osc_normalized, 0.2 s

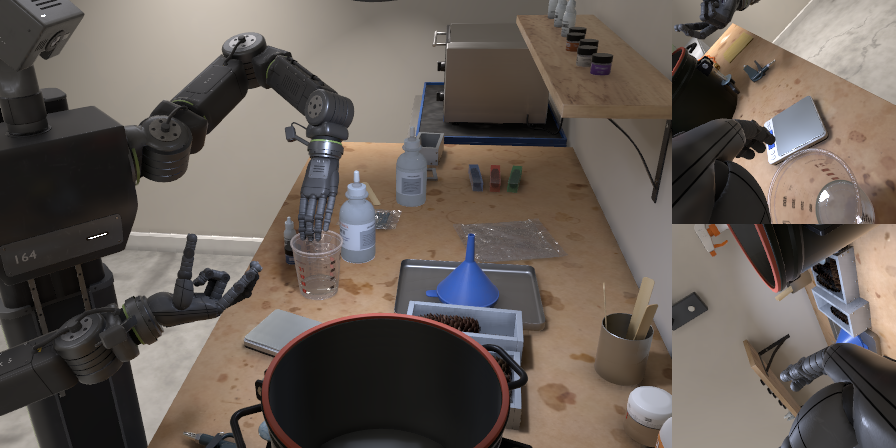R 481 124 1163, -5 62 78, 36 74 -57, 79, tips 12 -7 104, 20 86 106, 6 85 105, -9 34 55, -18 32 50. L 268 408 1046, -7 8 -99, -64 76 10, 81, tips 13 24 95, 18 -102 96, 3 -103 97, -10 -103 94, -24 -100 76. Camera 1178 -180 1575, -74 51 -44, 58 81 -3

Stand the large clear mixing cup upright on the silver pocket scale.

[0.000, 0.000, 0.000, 0.000, 0.000, 0.000, -0.97, 0.000, 0.000, 0.000, 0.000, 0.000, 0.000, 0.000, 0.000, 0.000, 0.000, 0.000, 0.000, 0.000, 0.000, 0.000, 0.014, -0.014, -0.135, 0.000, 0.000, 0.000, -1.00, 0.000, 0.006, -0.003, 0.000, 0.000, 0.000, 0.000, 0.000, 0.000, 0.000, 0.000, 0.000, 0.000, 0.000, 0.000]
